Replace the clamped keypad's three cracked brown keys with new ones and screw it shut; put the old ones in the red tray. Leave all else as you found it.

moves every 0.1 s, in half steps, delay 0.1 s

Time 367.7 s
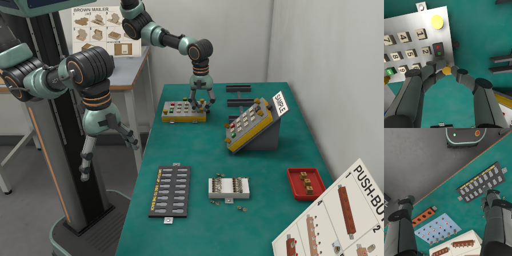C532 R442616409500600500561500579126t500425646i512574647m488574647e382583456 L500654536500600500594500466008t500513645i512489646m488488647e438582585

L498496500500508500500
hold
hold
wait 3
L496494499
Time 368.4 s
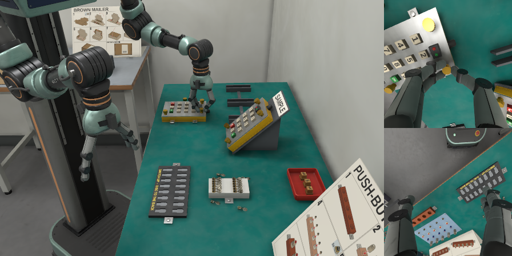C532 R442616409500600500561500579126t500425646i512574647m488574647e382583456 L500654536500600500591500458008t500513645i512489646m488488647e438583584

hold
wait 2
Lt500495498i500503499m500504498
L498494500500492500500t500499500i500501500m500501500
L498494500500452500500t500501500i500499500m500499500
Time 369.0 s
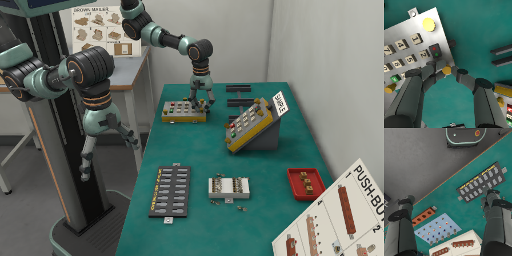C532 R442616409500600500561500579126t500425646i512574647m488574647e382583456 L500654536500600500591500458008t500513645i512489646m488488647e438583584

L496492501500410498500t500502500i500497500m500498500
L497492503500392498500t500503500i500496500m500497500
L497494503500388500500m500496500
L497496503500388500500i500497500
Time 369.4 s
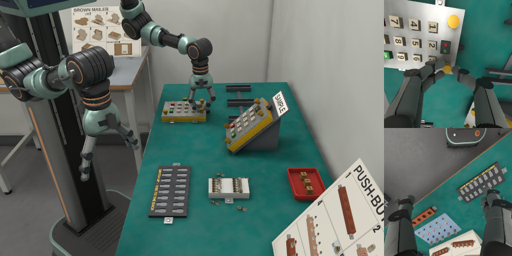C532 R442616409500600500561500579126t500425646i512574647m488574647e382583456 L500653536501600500599499512013t500516646i512486646m488486647e438582585

L497498503500388500500t500501500
L497498503500386500500t500501500
L496498501498388500500i500499500
L496498501498390500500
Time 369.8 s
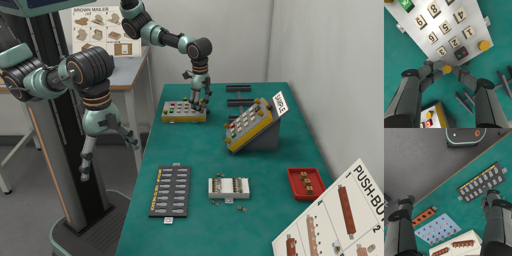C532 R442616409500600500561500579126t500425646i512574647m488574647e382583456 L500653536500600500548500588018t500518646i512483647m488483647e438582586

L496498501500388500500
L496498499500390500500
L496498499500390500500
L496498499500386500500
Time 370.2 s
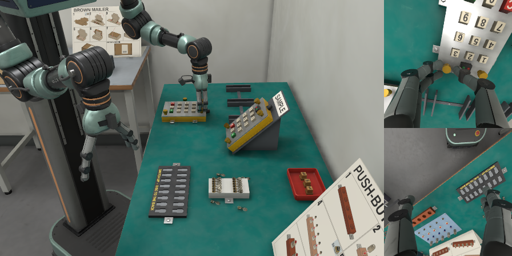C532 R442616409500600500561500579126t500425646i512574647m488574647e382583456 L499653536500600500468500595018t500518646i512483647m488483647e438582586

L496498499500386500500
L498498498500386500500
L498498498500388498500
L498498498500388498500
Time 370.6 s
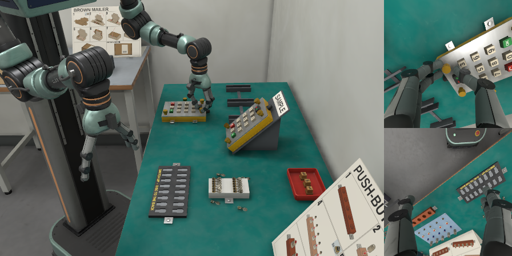C532 R442616409500600500561500579126t500425646i512574647m488574647e382583456 L499653536500600500407500538018t500518646i512483647m488483647e437582585

L498498498500390500500
L500498498498388500500
L500498498498388500500
L500498500500386500500
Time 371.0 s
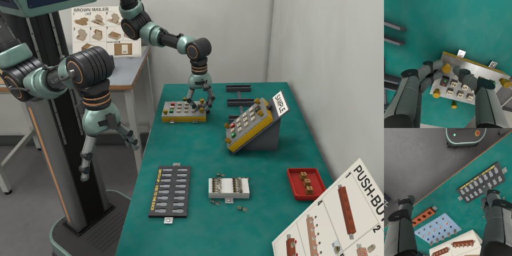C532 R442616409500600500561500579126t500425646i512574647m488574647e382583456 L499653535500600500406500467018t500518646i512483647m488483647e437583585

L500498500500388500500
L500498500500390500500
L500500500500388500500
L500500500500388500500
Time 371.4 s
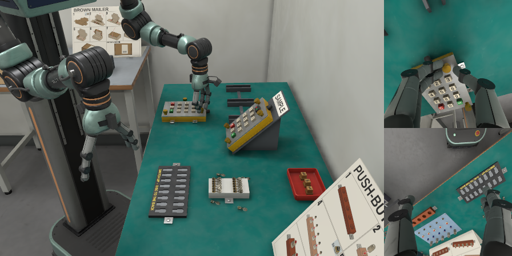C532 R442616409500600500561500579126t500425646i512574647m488574647e382583456 L499653535500600500462500408018t500518646i512483647m488483647e438583585

L500500500500388500500
L500502502500388500500
L500502502500420498500
L498498500500468498500
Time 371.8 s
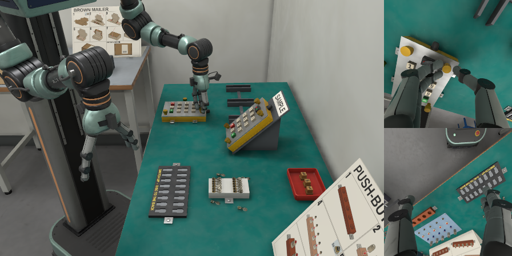C532 R442616409500600500561500579126t500425646i512574647m488574647e382583456 L500653535500600500544500410018t500518646i512483647m488483647e438583584

L498498500500492500500
L498498500
Lt500497500i500502500m500502500
Lt500494500i500505500m500506500
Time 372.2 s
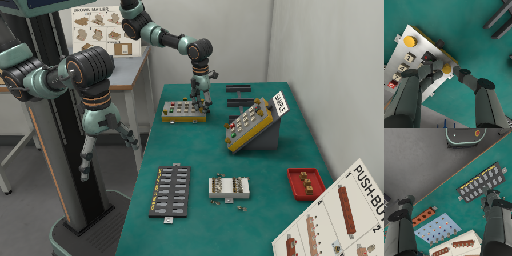C532 R442616409500600500561500579126t500425646i512574647m488574647e382583456 L500653535500600500556500417018t500518646i512483647m488483647e438583584

L498498500500502500500
Lt500494500i500505500m500506500
L498498500500502500500t500499500i500505500m500501500
L498498500500506500500t500496498i500502499m500503498
